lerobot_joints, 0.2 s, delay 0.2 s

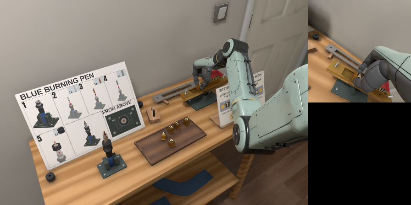R joints 19 24 86 22 -75 -32, 713 -120 933, 6 2 -100, 97 24 6, 5, tips 19 38 148, 21 71 150, 8 55 76, -13 51 67. Torso joints 716. Base. Camera -63 294 1532, 75 -19 -63, -26 -96 -2
{"j1.pos": 19.0, "j2.pos": 23.9, "j3.pos": 85.9, "j4.pos": 21.7, "j5.pos": -75.3, "j6.pos": -31.6, "grip.pos": 5, "thumb_x.pos": 19.2, "thumb_y.pos": 38.5, "thumb_z.pos": 148.1, "index_x.pos": 21.3, "index_y.pos": 71.3, "index_z.pos": 149.9, "middle_x.pos": 8.4, "middle_y.pos": 54.5, "middle_z.pos": 75.8, "ring_x.pos": -13.4, "ring_y.pos": 51.3, "ring_z.pos": 67.3, "t1.pos": 715.9, "forward.pos": 0.0, "left.pos": 0.0, "turn_left.pos": 0.0}

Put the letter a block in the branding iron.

{"j1.pos": 18.3, "j2.pos": 25.9, "j3.pos": 83.1, "j4.pos": 20.0, "j5.pos": -76.8, "j6.pos": -30.9, "grip.pos": 0, "thumb_x.pos": 20.6, "thumb_y.pos": 52.0, "thumb_z.pos": 143.8, "index_x.pos": 23.2, "index_y.pos": 56.8, "index_z.pos": 145.1, "middle_x.pos": 8.3, "middle_y.pos": 53.6, "middle_z.pos": 76.4, "ring_x.pos": -13.4, "ring_y.pos": 50.5, "ring_z.pos": 67.8, "t1.pos": 715.9, "forward.pos": -0.1, "left.pos": 0.0, "turn_left.pos": 0.0}
